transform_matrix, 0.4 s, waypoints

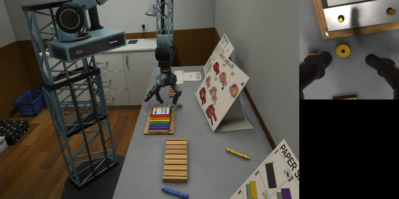R 374 318 44, 0 0 -100, -89 -45 0, 54, tips 0 -40 176, 30 121 160, 0 37 178, -30 124 157. Camera 1268 -627 704, -67 60 -44, 70 71 -9
matrix: 0.455 -0.891 0.000 0.374 -0.891 -0.455 -0.002 0.318 0.002 0.001 -1.000 0.044; gripper: 0.054; thumb: 0.000 -0.040 0.176; index: 0.030 0.121 0.160; middle: 0.000 0.037 0.178; ring: -0.030 0.124 0.157

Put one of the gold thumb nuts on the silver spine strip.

matrix: 0.455 -0.890 0.007 0.385 -0.890 -0.456 -0.003 0.318 0.006 -0.005 -1.000 0.023; gripper: 0.042; thumb: 0.000 -0.034 0.176; index: 0.030 0.124 0.157; middle: 0.000 0.031 0.178; ring: -0.030 0.125 0.157
